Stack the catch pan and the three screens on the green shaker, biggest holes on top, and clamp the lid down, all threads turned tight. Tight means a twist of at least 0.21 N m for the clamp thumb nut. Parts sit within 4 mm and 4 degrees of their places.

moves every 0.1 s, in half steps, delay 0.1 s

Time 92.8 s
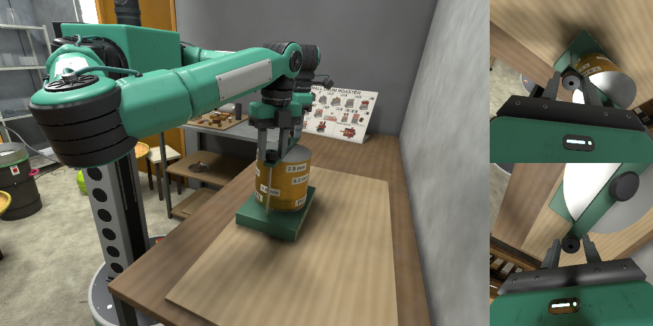C524 R519561392499600500588501547041e452523331 L541562438500600499519499402041e528517531

R497498503500390500500 L497498503502390501500
R499498504500390500500 L497498503502390501500
R499498502500390500500 L499498502499390502500
R499498502500414500500 L499498504499414502500
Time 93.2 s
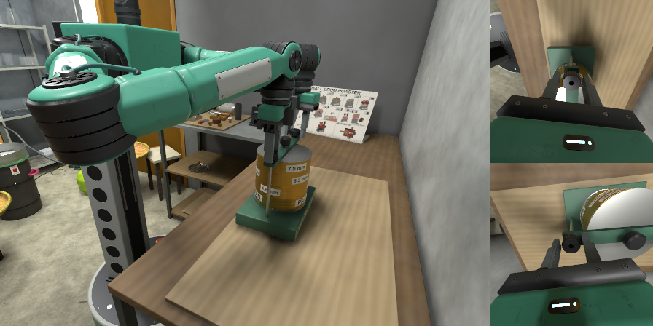C524 R519561392500600499515501599041e451523331 L541562438499600499590500457041e528518530

R499498502500458500500 L499500504500458500500
R497498503
R497498503
hold
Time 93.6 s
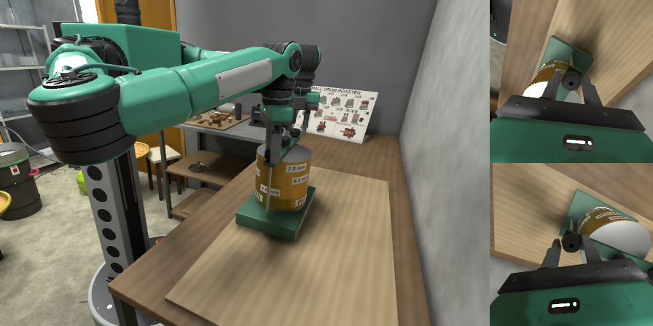C524 R519561392500600499486501599041e451523331 L541562438499600499599501485041e528518531

R499498502500504500460 L497498503500504500460
R499498502500510500500 L497498503500510500500
R497498503500536500500 L497498503500536500500
R498498501500576500500e502496501 L497498503500576500500
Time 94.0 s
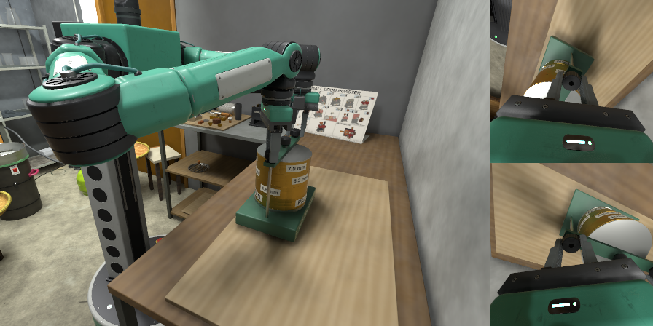C524 R520561392500600500493500600031e451523331 L541562438499600499598501479031e528518530

R498498501498602499500 L499498504498602499500
R497498503498610499500 L499498504499610498500
R497498503498610499500 L499498504499610498500
R497498503498610499500 L499498502499610498500
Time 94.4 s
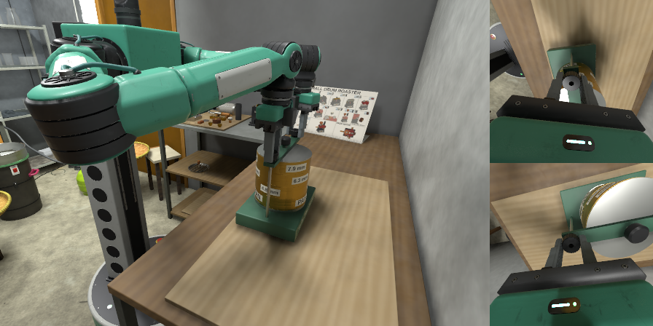C524 R520561392500600500555500584031e451523331 L541562438499600499565500424031e528518531

R497498503498610499500 L499498502499610498500
R499498504498610501500 L499498502497610497500
R499498504498610501500 L499498502497610497500
R499498504498612501500e507498504 L499498502496612499500
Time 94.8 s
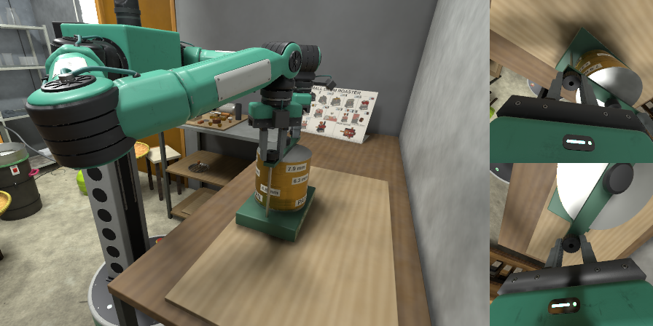C524 R519561392500600500599500516031e451524331 L541562438499600500487500401031e528516530

R499498504498612501500 L499498502496612499500
R499498504498612499500 L498498501496612499500
R501498504498610499500 L498498501498610499500
R501498504498612499500 L498498501498612499500
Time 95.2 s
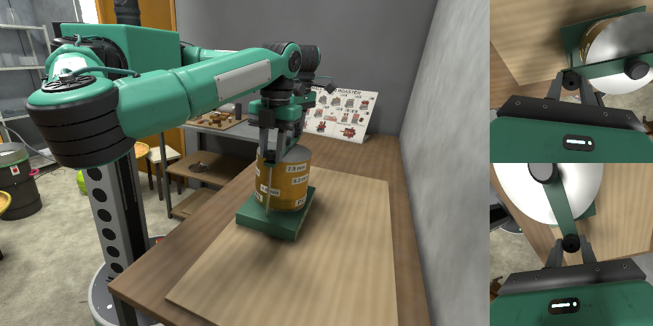C524 R519561392500600500578500438031e451524331 L541562438499600500418499443031e528516531

R501498504498608499500 L498498501498610499500
R501498502498612499500 L498498501498612499500
R501498502498612499500e505500504 L498498501498610499500
R501498502498610499500 L498498501498610499500
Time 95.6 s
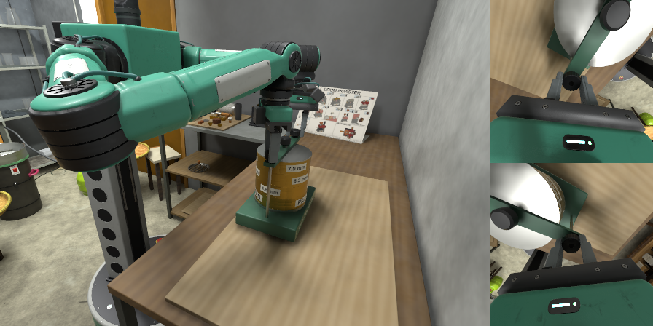C524 R519561392500600500506500400031e451525331 L541562438499600500403499523031e528515531

R501498502498610499500 L498498501498612499500
R502498501498610501500 L498498501498610499500
R502498501498612501500 L498498501498610499500
R502498501496612501500 L498498501498612499500
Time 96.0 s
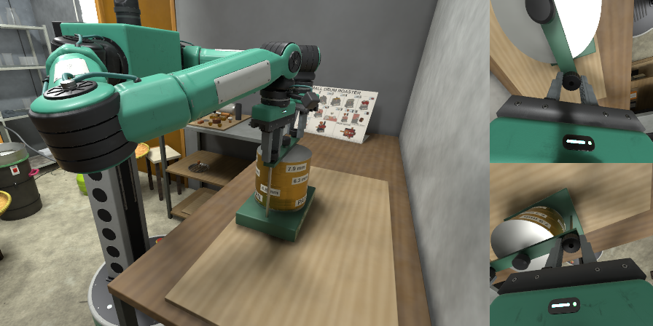C524 R519561392500600501423500436031e451526331 L541562438499600500461500592031e528514531

R500498500496610501500e509496505 L498498501498612499500
R500498500496612501500 L498498501498612499500
R500498500498608501500 L498498501498608499500
R500498500498602501500 L498498501496600499500
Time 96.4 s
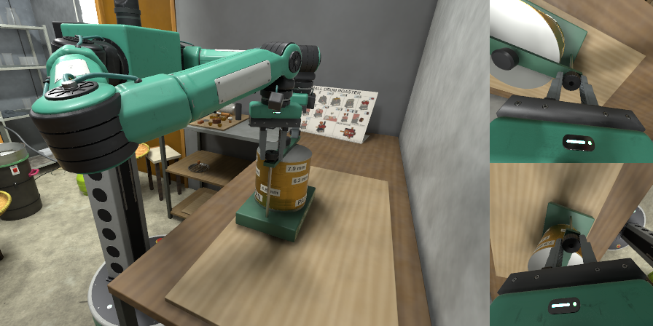C524 R519561392500600500400500504031e451526331 L541562438499600500533500595031e528514530

R500498500498574501500 L497498503496574499500
R498498499498536501500 L497498503498536501500
hold
hold
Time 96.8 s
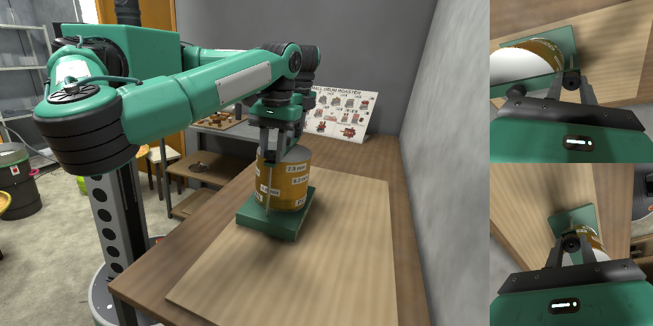C524 R519561392500600500416500555030e452527332 L541562438500600499577501564031e528514531

R498498501499498502510 L497498503499500502510
hold
hold
R499496502498500499500
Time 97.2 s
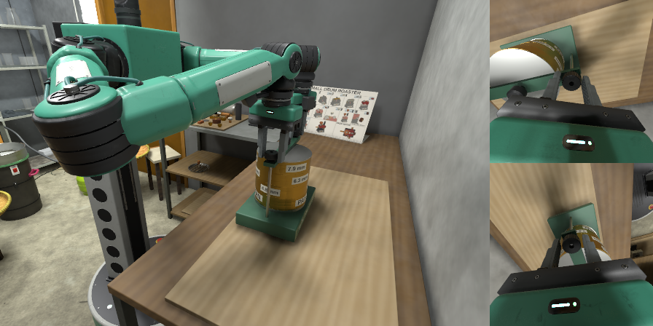C524 R519561392499600500416499555040e452527332 L541562438499600500577501564041e528514531

R499496502498492499500 L499498502498492499500
R499498504500454500500 L499498502500454500500
R497498503500414500500 L498498501500412500500
R498498501500394500500 L498498501500394500500
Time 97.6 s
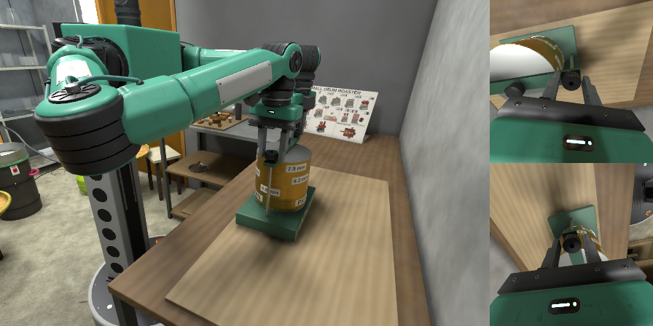C524 R520561392499600499410500543040e452526332 L541562438499600499567501574041e528514531

R498498501502390501500 L497498503499390502500
R499498504502390501500 L499498504499390502500
R499498504500390500500e504490501 L499498504500390500500
R499498504500390500500 L498498501500390500500
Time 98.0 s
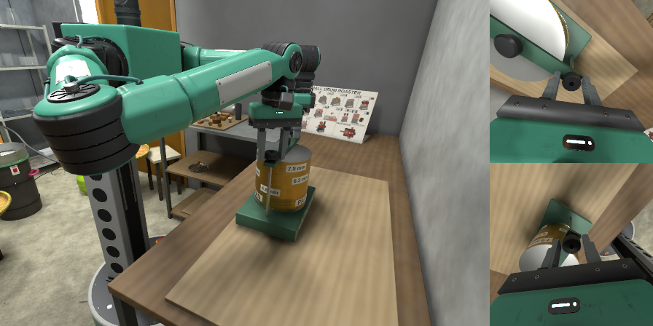C524 R519561392499600500411499454040e452525332 L541562438499600499482501598041e528514531

R498496501502392501500 L497498503499390502500
R498498501502392501500 L497498503499392502500
R498498501501392498500 L499498502500392500500
R499498504501392498500 L499498502500392500500
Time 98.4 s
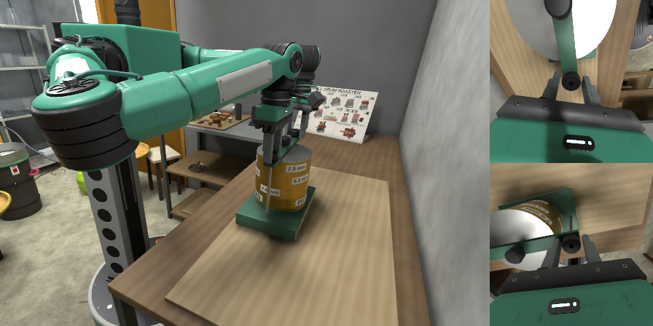C524 R519561392499600500464499407040e452525331 L541562438499600499421500561041e528515531

R498498501500392500500 L497498503499392502500
R498498501500390500500e502500501 L497498503499390502500e499512496
R499498504502392501500 L499498504500392500500
R499498504502390501500 L498498501500390500500
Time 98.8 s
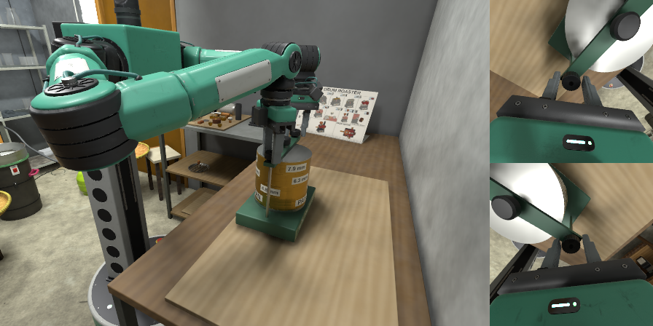C524 R519561392500600499543499410040e451524331 L541562438499600499401499484041e528516531

R499496502500390500500e502494501 L498498501499390502500
R498496501500390500500 L497500503501390502500
R497498503500390500500 L499498504502392501500
R499500504500390500500 L499498502500392500500
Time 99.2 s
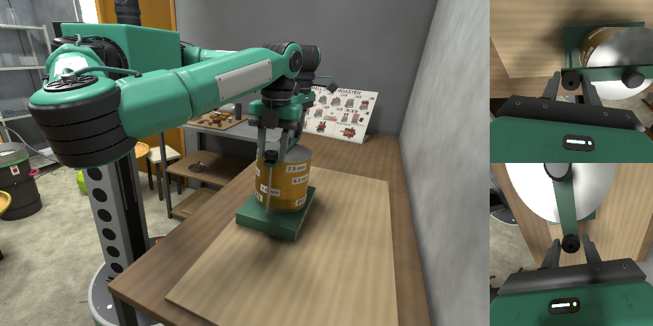C524 R519561392500600500596500471040e451523331 L541562438499600499445498417041e528516531

R499498502502390501500 L499498502500390500500
R499496502502392501500 L499498504499390502500
R498496501500390500500 L497498503499390502500
R497498503500390500500e504490501 L497498503500390500500
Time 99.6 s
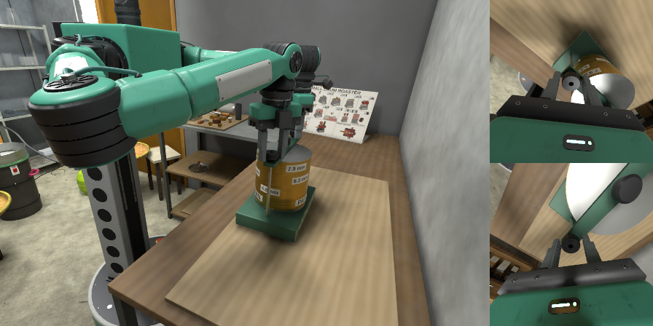C524 R520561392499600500586501551040e451524331 L541562438499600499524499403041e528517531

R497498503500392500500 L498498501502390501500
R499498502500390500500 L498498501501390502500
R499498502502400501500 L498498501499400502500
R499498502500438500500 L499498504500438500500
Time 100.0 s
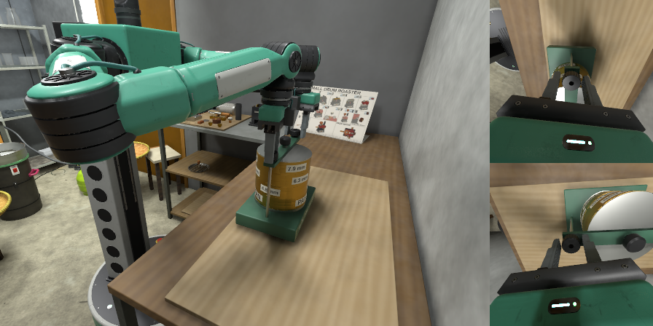C524 R519561392500600499521501598040e451522331 L541562438499600499588500452041e528518530

R497498503500476500500 L499498504500478500500
hold
L497498503500500500500
hold
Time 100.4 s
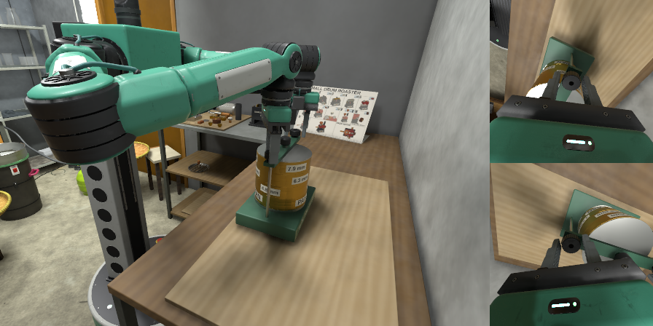C524 R519561392500600500493500600040e451522331 L541562438499600499598501478041e528518531

hold
R499498502500508500460 L499498502500508500460
R499496502498520499500 L499498502500520500500
R497498503498556499500 L499498504498556499500
R498498501498592499500 L499498504499592498500
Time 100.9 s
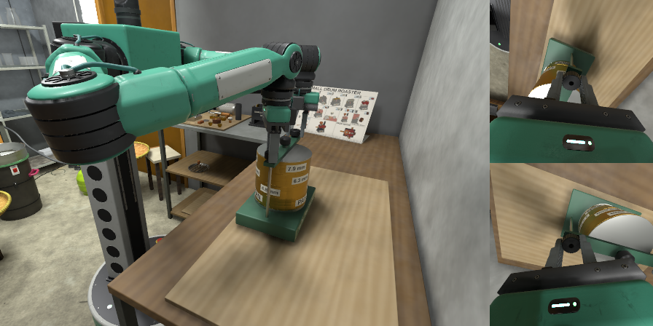C524 R520561392500600500500500600030e451522331 L541562438499600499596501471030e528518530

R497498503498608499500 L499498504501608498500
R497498503498610499500 L499498504501610498500
R497498503498610499500 L499498502499610498500
R499498504498612499500e505500504 L499498502499610498500
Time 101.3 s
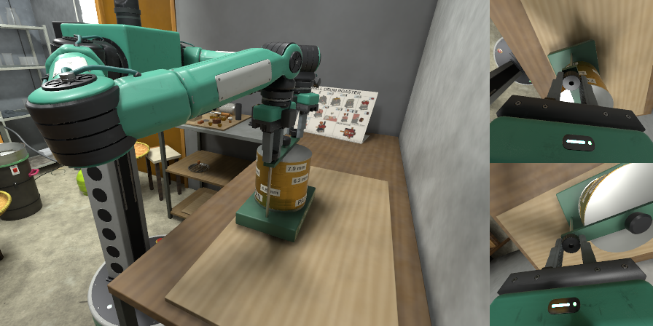C524 R519561392500600500575500566030e451524331 L541562438499600500541500409030e528517531

R499498504498612501500 L499498502499612498500
R499498504498612501500 L499498502497612497500
R499498504498610501500 L499498502496610499500
R499498504498610501500 L499498502498610499500
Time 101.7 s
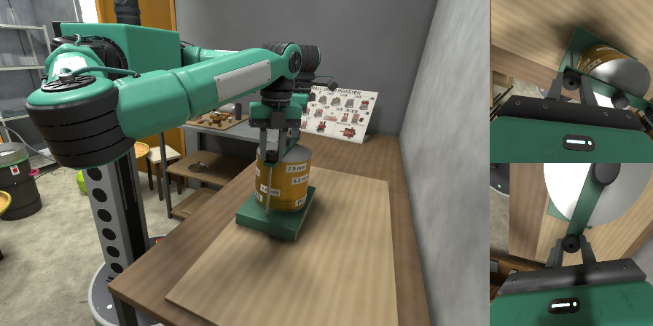C524 R519561392500600500599500488030e451524331 L541562438499600500460500408030e528516531

R499498504498610501500e504498501 L498498501498610499500
R499498504498610499500 L498498501498610499500
R501498504500610500500 L498498501498612499500
R501498504500610500500 L498498501498612499500
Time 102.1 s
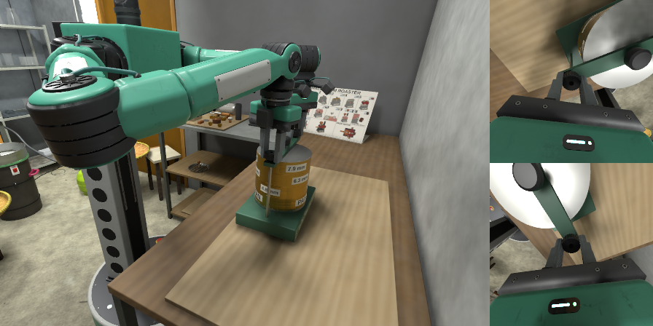C524 R519561392500600499566500425029e451524331 L541562438499600500409500458030e528515531

R501498502498612499500 L498498501498612499500
R501498502498612499500 L498498501498612499500
R501498502498612499500 L498498501498612499500
R501498502498608499500 L498498501498606499500
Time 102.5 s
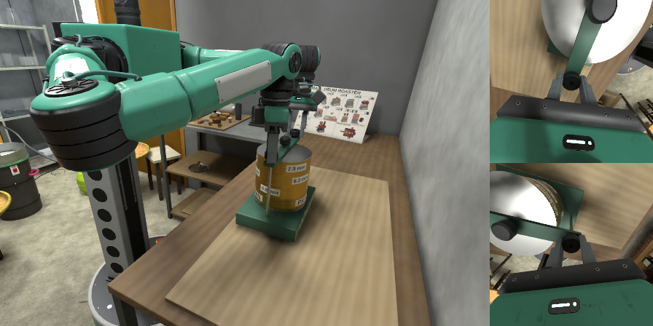C524 R519561392499600500489500401029e451525331 L541562438500600499408500540030e528515531

R501498502498588499500 L498498501498586499500
R499498502498566499500e502498501 L498498501500566500500
R499498502498554499500 L498498501501556498500
R499498502498552499500 L498498501501554498500
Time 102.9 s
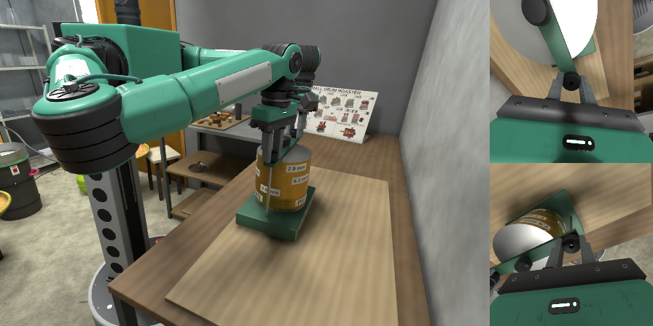C524 R519561392499600500430500429029e451526331 L541562438499600499451500587029e528515531

R499498502498554499500 L498498501498554499500
R499498502498552499500 L498498501498552499500
R499498502498540499500 L498498501498540499500
R499498502498526499500 L498498501498526499500
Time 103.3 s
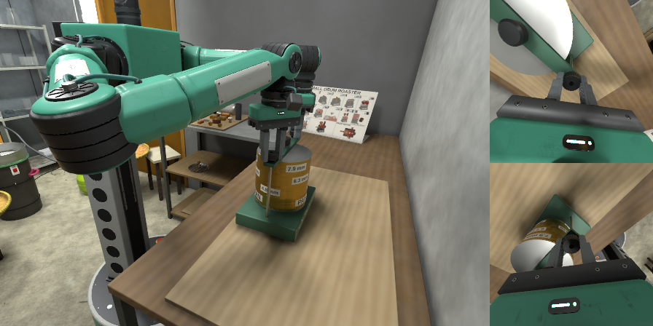C524 R519562392500600500408500460029e451526331 L541562438499600499488500599029e528514531

L499498502498514499500
hold
hold
R499498502498504501526 L499498502499504498526
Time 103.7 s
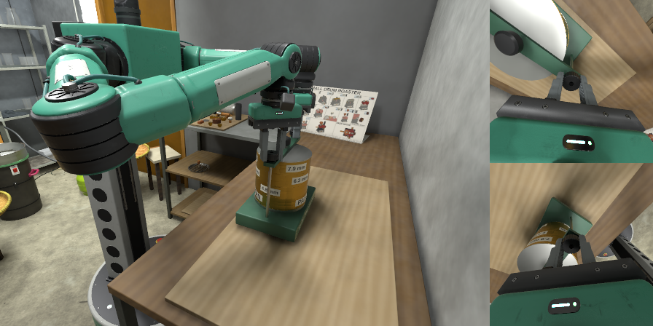C524 R519562392500600500405500470029e451526331 L541562438499600499498501600029e528514531

hold
hold
L497498503500502500500
R497494503 L497496503
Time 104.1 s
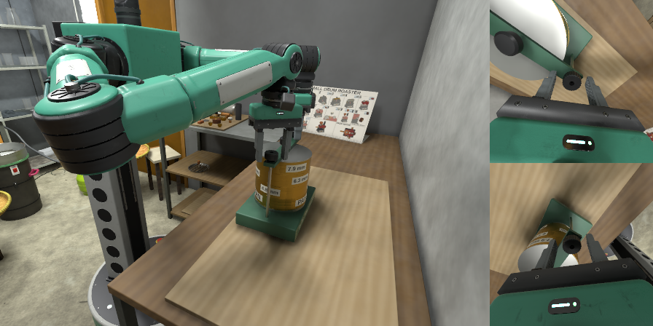C524 R520562392499600499404499471055e452526332 L541562438500600499500501600055e528514531

R496480499 L499482504
R496466491501500496500 L505464510498500499500
R495450467498500485500 L522446525491500489500
R492438443492500471500 L540436541480500477500
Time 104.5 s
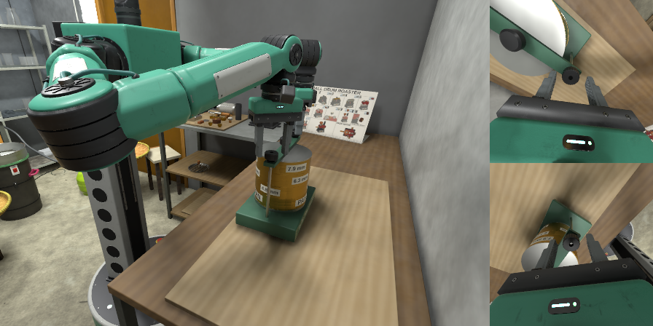C524 R519555388504600499404504471055e449523330 L544556440503600496500504600055e528511534

R492442429490500457500 L554440551470500466500
R493452423488500447500 L560454557464498458500
R494464419487500444500 L564468558462498458500
R494472421490500449500 L560478557465500463500
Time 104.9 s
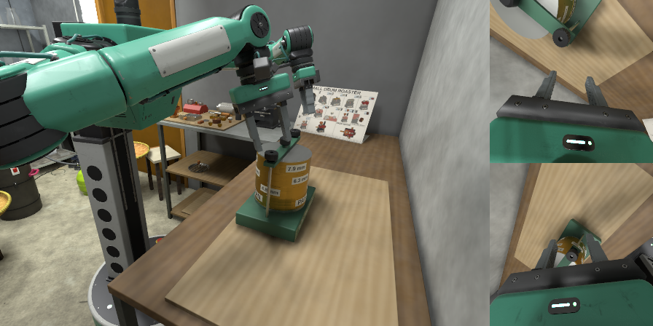C524 R518545371540591491412536470055e426520320 L557545452530591472504528596055e526510558

R493482438494498465500 L547486547474500474500
R494488457495500480500 L532490534486500485500
R497494480 L515496519493500494500
R497498495499500498500
